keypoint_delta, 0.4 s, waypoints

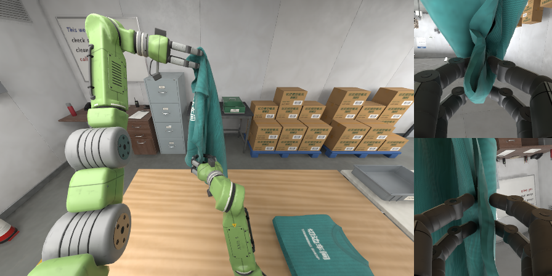R -28 409 451, -36 28 89, -93 -13 -33, 15, tips 19 -17 146, 18 15 145, -18 14 146, -18 -15 146. L -31 31 522, 94 24 24, -24 0 97, 1, tips 19 9 144, 18 -8 143, -18 -9 144, -18 7 143. Base. Head 0 33. Camera 1670, 0 55 84, 100 0 0

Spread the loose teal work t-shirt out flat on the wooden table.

R500500500516502505484497494t500493500i500510501m500510500r500491501 L500500500501499495499499504t500478488i500529482m500531480r500470481 B500500500 E500500
